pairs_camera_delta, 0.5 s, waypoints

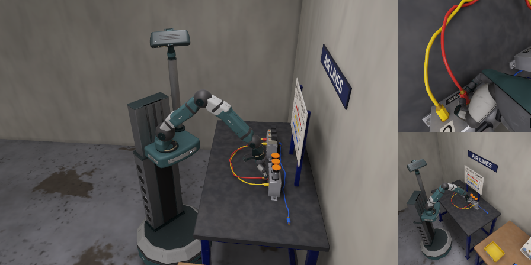R 377 263 1701, 40 88 -26, 14 22 97, 2, tips 20 34 105, 18 57 109, 7 45 62. Base. Camera 1190, -5 -85 -53

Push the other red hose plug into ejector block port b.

position x=-2 y=+0 z=+3 rotation rx=+0.0 ry=+0.0 rz=+0.1 grip=-2 thumb thumb_x=+0 thumb_y=+2 thumb_z=+0 index index_x=+0 index_y=-3 index_z=-1 middle middle_x=+0 middle_y=+0 middle_z=+0 | base forward=+0 left=+0 turn_left=+0.0
